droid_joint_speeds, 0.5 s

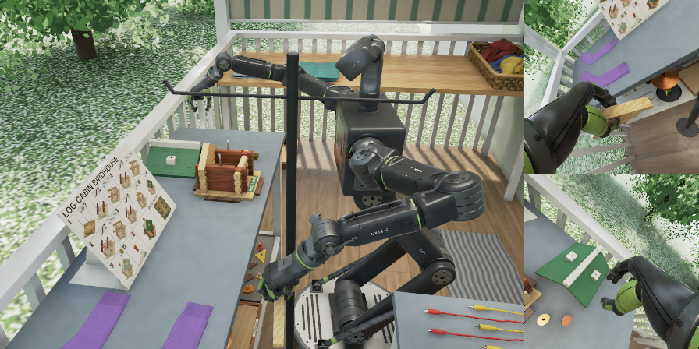R joints 95 55 -79 63 82 -67 10, 629 -422 230, 2 4 -100, 100 -1 2, 37, tips 15 21 124, 23 72 125, 7 73 125, -10 40 66, -21 39 59. L joints 56 122 -71 118 104 -36 -6, 299 523 134, 0 1 -100, -100 1 0, 18, tips 15 -31 124, 24 -64 125, 7 -64 125, -10 -43 56, -22 -42 51. Torso joints 386. Base. Camera 296 1260 942, 4 -85 -53, -100 -3 -3

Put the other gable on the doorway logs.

[0.01, -0.01, 0.00, 0.01, -0.01, 0.00, 0.02, 0.61, 0.000, 0.000, 0.000, 0.000, 0.000, 0.000, 0.000, 0.000, 0.000, 0.000, 0.000, 0.000, 0.000, 0.000, 0.000, 0.01, -0.01, -0.01, -0.02, 0.02, 0.00, -0.02, 0.97, 0.000, 0.007, 0.003, 0.002, -0.004, 0.002, 0.000, -0.002, 0.000, 0.000, 0.000, 0.000, 0.000, 0.000, 0.000, 0.000, 0.007, -0.272, 0.443]
